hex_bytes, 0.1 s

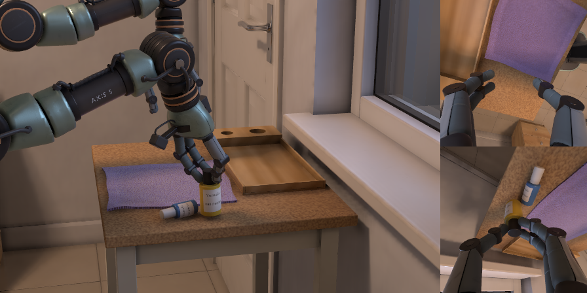R -21 425 1206, 27 92 27, -72 0 69, 16, tips 0 -17 146, 12 16 147, -12 16 147. L -102 376 1497, 2 99 -16, -87 -6 -49, 64, tips 0 41 146, 12 -40 147, -12 -40 147. Base. Camera 510, 0 30 95, 100 0 0

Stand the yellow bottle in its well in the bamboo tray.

7727DF75C813805836FFF8008157FC8007F07FA8007F07FC8008008008008008007D0800800800800800800800800800800800800
